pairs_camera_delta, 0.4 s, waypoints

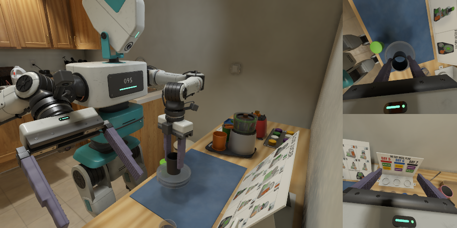R -112 132 314, 64 71 -29, -62 25 -74, 128. L 10 173 686, -1 95 32, 68 24 -69, 55. Base. Camera 531, 1 -95 -33

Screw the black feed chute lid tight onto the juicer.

R: position x=+0 y=+0 z=+0 | L: position x=+102 y=-101 z=+36 rotation rx=+0.3 ry=-15.4 rz=-5.5 grip=-8 | base forward=+0 left=+0 turn_left=+0.0
